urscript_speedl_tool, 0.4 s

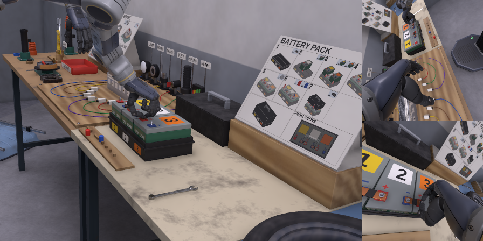R -88 429 1249, 0 100 1, 99 0 17, 0, tips 17 35 106, 19 55 108, 6 45 63, -10 43 56, -22 42 50. L -394 282 1645, -19 97 18, -69 -26 67, 85, tips 15 3 124, 21 -97 125, 4 -97 125, -12 -98 122, -27 -94 107. Base. Camera 534, 2 32 95, 100 -6 0

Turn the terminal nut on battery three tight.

speedl(in_tool([0.000, -0.007, 0.000, 0.00, -0.01, 1.75]), a=5) # right
rq_move(255) # right
set_thumb([0.000, 0.000, 0.000]) # right
set_index([0.000, 0.000, 0.000]) # right
set_middle([0.000, 0.000, 0.000]) # right
set_ring([0.000, 0.000, 0.000]) # right
set_little([0.000, 0.000, 0.000]) # right
speedl(in_tool([0.000, 0.000, 0.000, 0.00, 0.00, 0.00]), a=5) # left
rq_move(29) # left
set_thumb([0.000, 0.000, 0.000]) # left
set_index([0.000, 0.000, 0.000]) # left
set_middle([0.000, 0.000, 0.000]) # left
set_ring([0.000, 0.000, 0.000]) # left
set_little([0.000, 0.000, 0.000]) # left
set_base([0.000, 0.000, 0.000])
